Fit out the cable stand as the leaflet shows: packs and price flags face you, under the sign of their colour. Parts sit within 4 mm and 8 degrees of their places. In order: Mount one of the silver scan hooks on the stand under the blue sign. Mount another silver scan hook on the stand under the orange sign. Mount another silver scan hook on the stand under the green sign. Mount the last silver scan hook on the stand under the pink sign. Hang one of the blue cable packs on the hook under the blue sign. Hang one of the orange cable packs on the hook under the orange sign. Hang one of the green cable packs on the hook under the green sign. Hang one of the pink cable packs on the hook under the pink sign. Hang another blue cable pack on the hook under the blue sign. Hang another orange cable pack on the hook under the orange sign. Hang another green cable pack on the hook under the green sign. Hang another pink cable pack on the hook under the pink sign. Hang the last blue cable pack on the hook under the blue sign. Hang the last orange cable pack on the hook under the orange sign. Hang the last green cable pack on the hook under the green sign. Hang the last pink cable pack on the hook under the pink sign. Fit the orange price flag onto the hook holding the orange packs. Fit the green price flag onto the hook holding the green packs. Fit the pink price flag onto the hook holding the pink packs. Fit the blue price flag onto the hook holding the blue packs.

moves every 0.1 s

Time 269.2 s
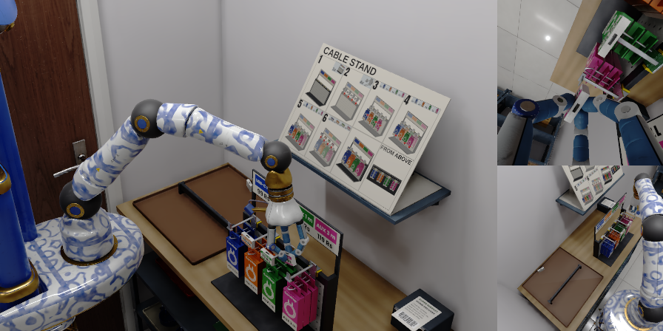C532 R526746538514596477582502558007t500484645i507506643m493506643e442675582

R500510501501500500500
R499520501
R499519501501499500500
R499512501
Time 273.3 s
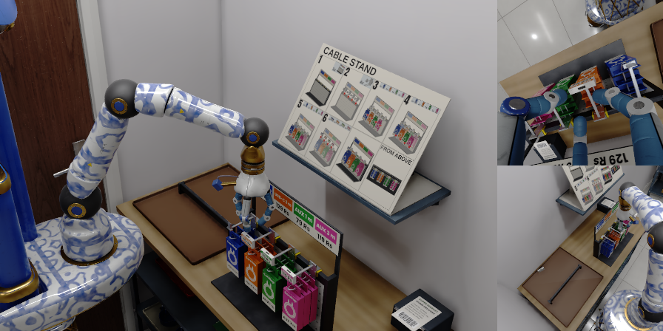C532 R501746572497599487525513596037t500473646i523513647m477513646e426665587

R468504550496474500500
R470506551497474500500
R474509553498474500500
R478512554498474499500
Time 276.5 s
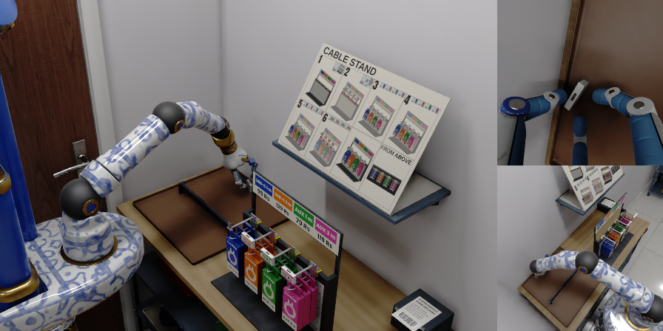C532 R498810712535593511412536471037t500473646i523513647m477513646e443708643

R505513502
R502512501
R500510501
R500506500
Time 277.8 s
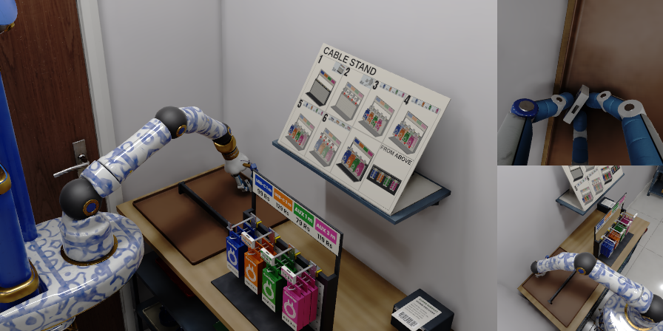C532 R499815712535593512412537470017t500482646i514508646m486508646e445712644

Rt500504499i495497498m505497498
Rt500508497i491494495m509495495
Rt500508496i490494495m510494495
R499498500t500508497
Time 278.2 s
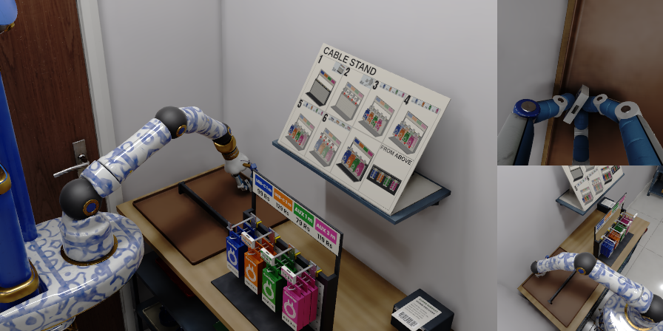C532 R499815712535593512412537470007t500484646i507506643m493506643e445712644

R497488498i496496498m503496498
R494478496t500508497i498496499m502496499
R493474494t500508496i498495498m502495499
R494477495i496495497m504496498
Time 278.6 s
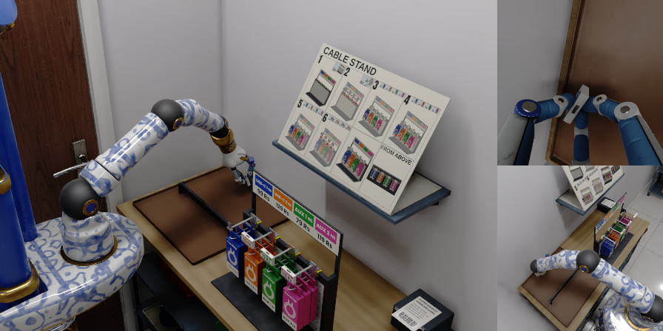C532 R496806711535593512412537470007t500485646i507506644m493506644e443705642

R497487497
R499496499
hold
hold
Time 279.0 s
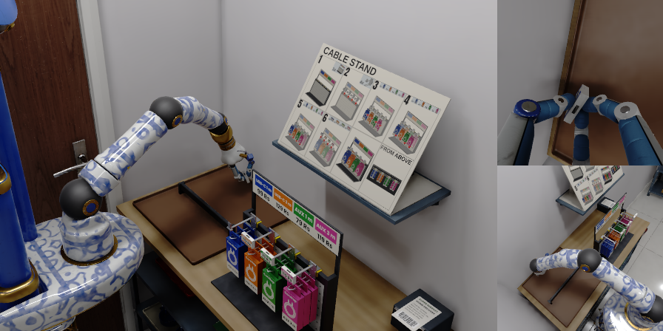C532 R496804710535593512412537470007t500485646i507506644m493506644e442703641

R498488490501507503500
R496476478501515506500
R495471469501520508500
R495471464502523509500
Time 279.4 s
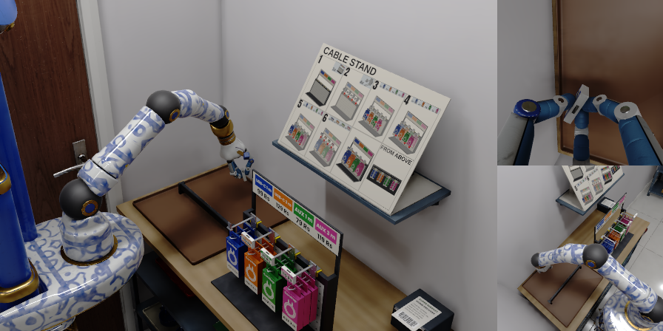C532 R494794700529596507405529493007t500485646i507506644m493506644e441695636

R495471461502525509500
R495472459501525509500
R494473459500525509500t500507497i496496497m504495497
R494473458501526509500
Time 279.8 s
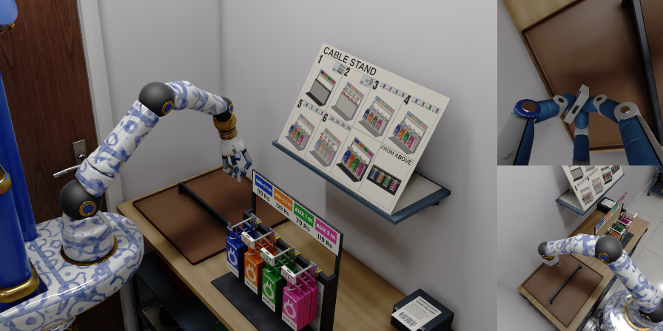C532 R491782683518598500406517529007t500485646i507506644m493506644e439684625

R494474457501526509500
R493474456500525509500
R493475456500525508500
R493475455500526508500
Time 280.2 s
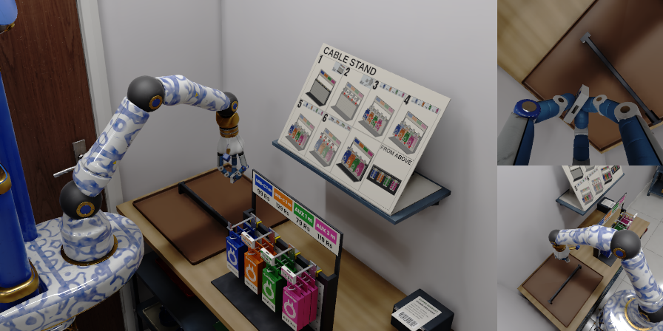C532 R488771664506600497423507563007t500484646i507506644m493506644e434674613

R493476455500526508500
R493477455500526507500
R493477455500526506500
R493478455500526506500
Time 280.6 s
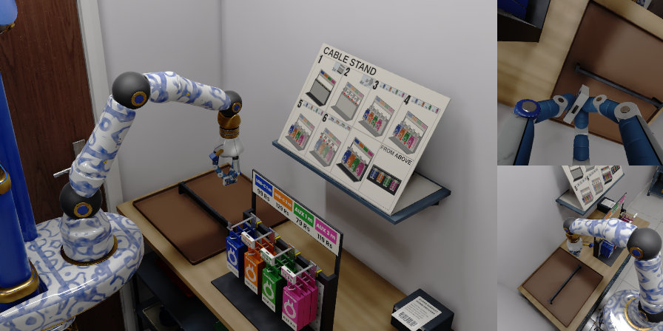C532 R485761644496600498452500588007t500484646i507506644m493506644e427667603

R494480456500526506500
R495481456500527506500
R495481456500527505500
R496482456500526505500
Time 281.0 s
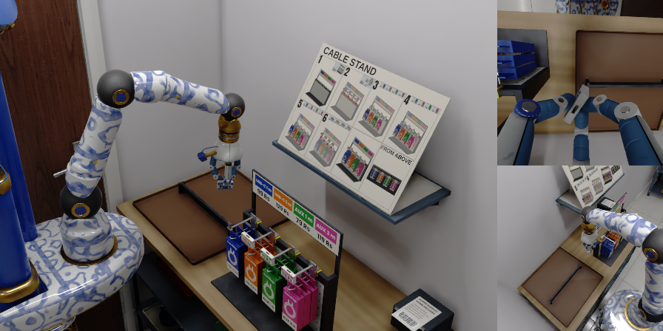C532 R482753626489599502490497600007t500484646i507506644m493506644e419663596

R497484457500526505500
R499486458500526505500
R501488460500525505500
R503489461500525505500
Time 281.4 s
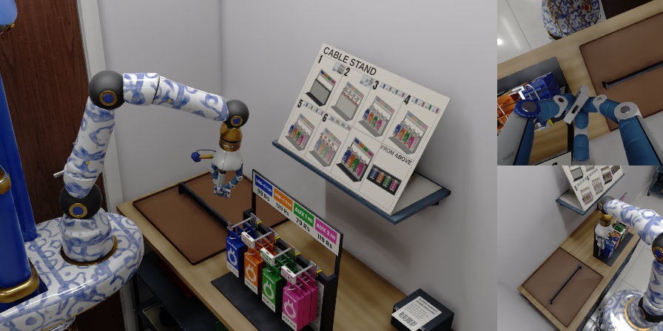C532 R482747608484598508529497596007t500484646i507506644m493506644e416661591

R506491462500526505500
R508493463500526505500
R511496465499525506500
R513500467499524506500
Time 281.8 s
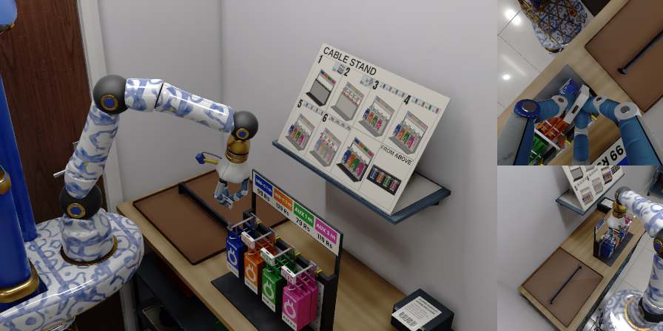C532 R486744592480597515564502577007t500484646i507506644m493506644e419662587

R514505471500522506500
R513508477500519506500
R508506487499511504500
Ri497496498m504494496
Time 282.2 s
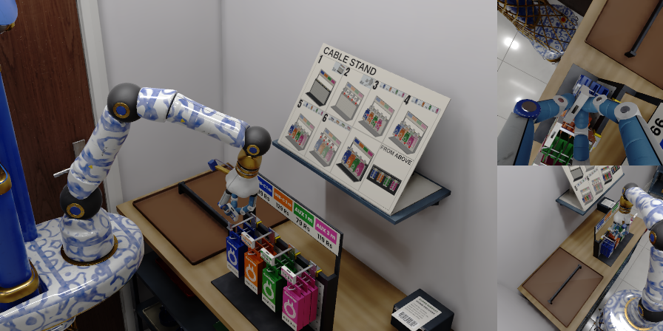C532 R491747584476595519579508561007t500484646i507506644m493506644e427666584

hold
Ri496496497m504496497
R500501500
R499509501
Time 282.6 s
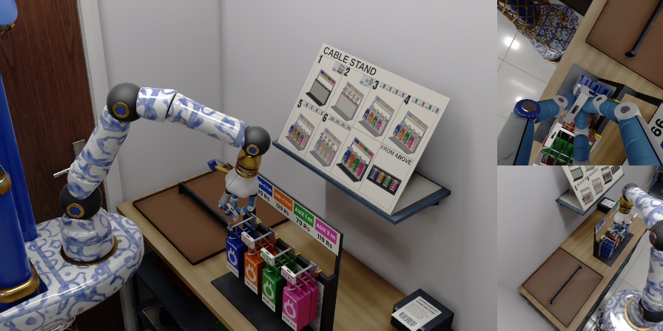C532 R491747584477595519579507561007t500484646i507506643m493506643e427666584

R497517502500499501500
R498516502
R499511501
R500506500
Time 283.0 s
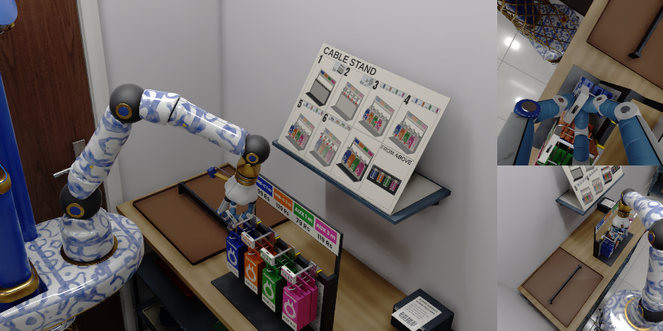C532 R490753585476595519578508561007t500484646i507506643m493506643e429667585

hold
R499500501
R498500502
R498500503495500496500
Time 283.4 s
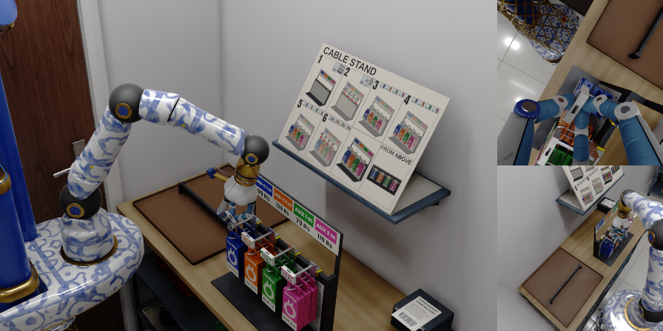C532 R490754585476596518579508561007t500484646i507506643m493506643e429666585

R498500504490500492500
R496500505488501491500
R497501504488501491500
R499502503489501492500
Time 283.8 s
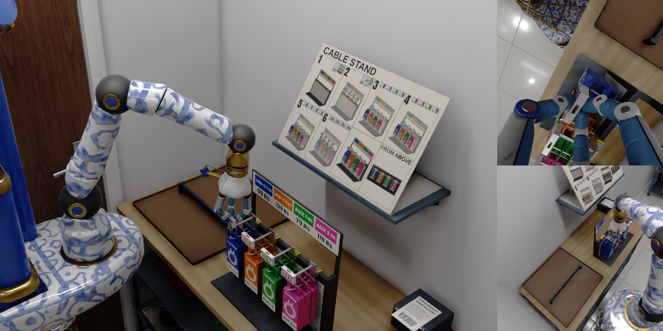C532 R489755587489599501580508559007t500484646i507506643m493506643e420662589

R499502502491500493500
hold
R500500501499500499500
hold
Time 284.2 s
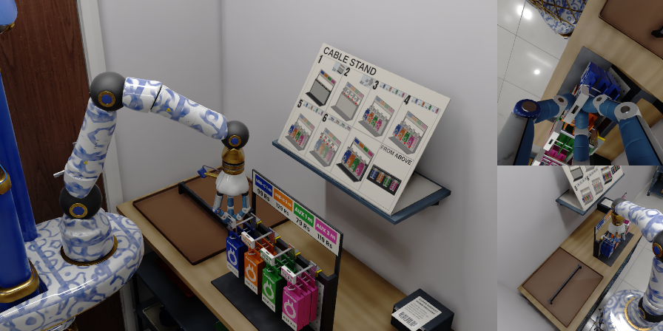C532 R489755587494600495581508559007t500484646i507506643m493506643e417661590

hold
R500503500
R501507500501500499500
R501509500
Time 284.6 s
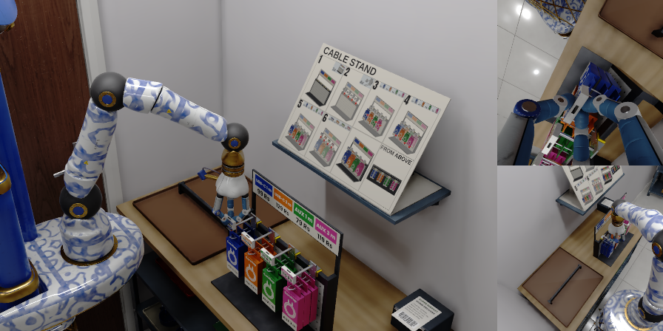C532 R489757587495600495581507559007t500484646i507506643m493506643e417661590

R501508500501500499500t500506497i497497498m503497498
R501505500t500502499i499499499m501499499
Rt500499500i501500500m499500500
Rt500499500i501501500m499501500
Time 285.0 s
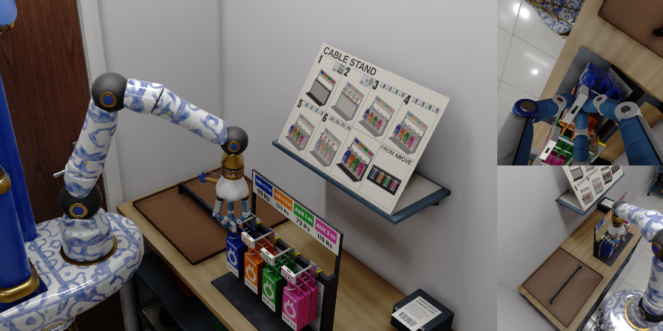C532 R489759587495600496581506559008t500483646i507506643m493506643e418661590

Rt500498500i502501500m498501500
Ri503502500m497502500
Rt500498499
Rt500498500
hold
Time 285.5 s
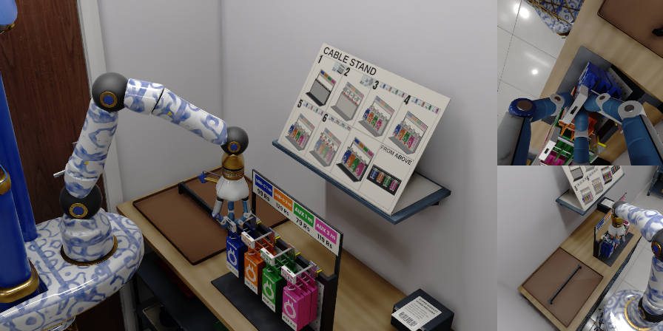C532 R489759587495600496581506559015t500480646i510508643m490508643e418662590

Ri504502502m496501502
Ri506502502m494502502
Ri506502503m494502503
Ri505501502m495502502
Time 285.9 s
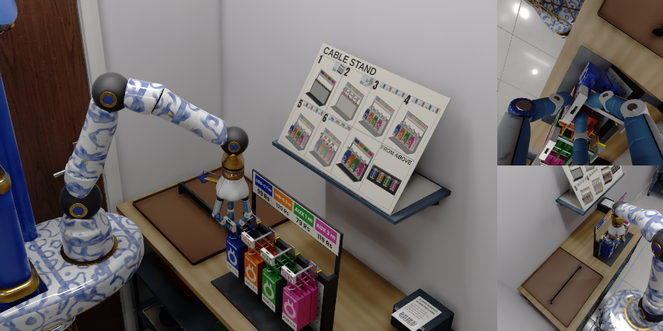C532 R489759587495600496581506559022t500479646i516510646m485510646e418662590

R500498500
R500487500
R498474498t500497500i503502500m496501500
R489467493t500492500i508505500m492504500
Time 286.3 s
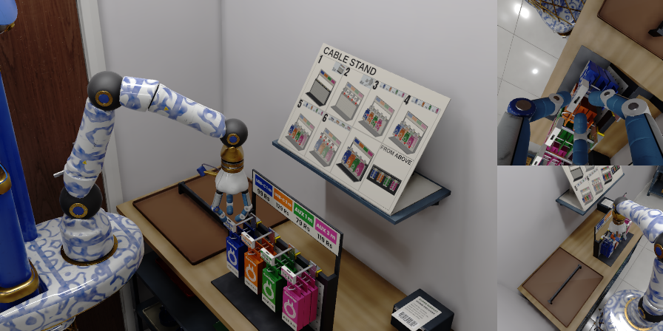C532 R488751586496600496581506559028t500478646i519511646m481511646e415661590

R481465487t500486500i512507500m488507500
R476465482t500484500i515508500m485508500
R475467481t500488500i511506500
R478472484m493504500
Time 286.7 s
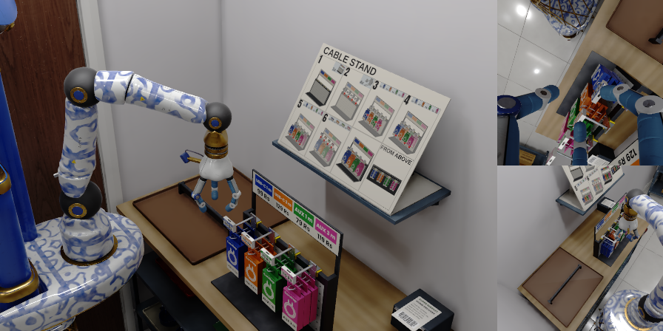C532 R478736579496600496581505559060t500461646i533519647m467519646e402657588

R484478488
R492488493
R497497498
hold
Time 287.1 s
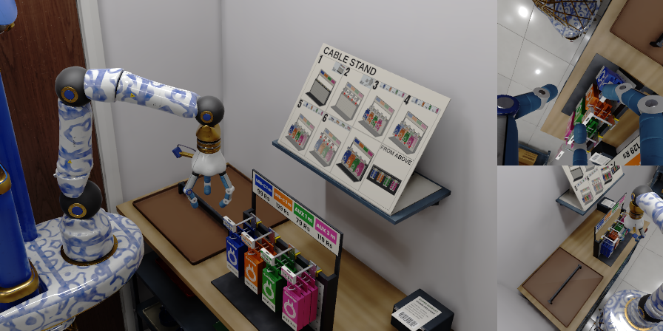C532 R475732576496600496581506559064t500460646i534520647m465520646e397657587

R500500500
hold
hold
hold
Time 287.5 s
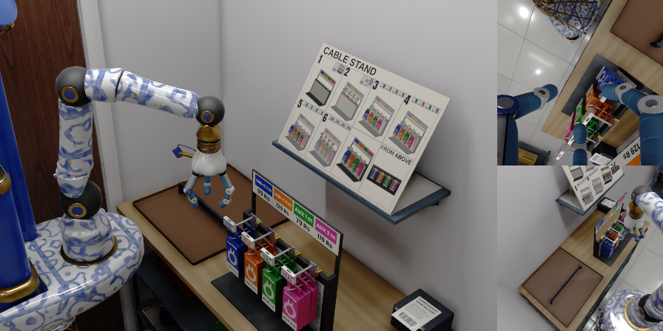C532 R475732576495600496581506559064t500460646i534520647m465520646e398657587

hold
hold
hold
hold
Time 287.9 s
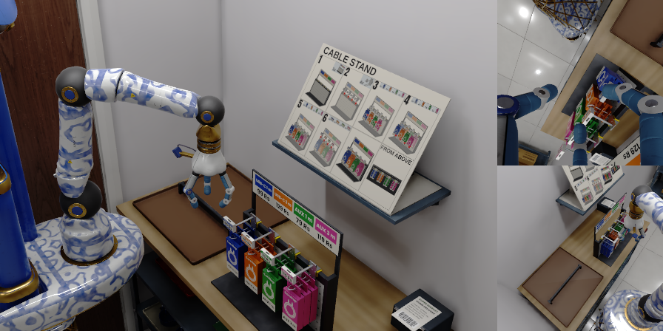C532 R475732576495600496581506559064t500460646i534520647m465520646e398657587

done
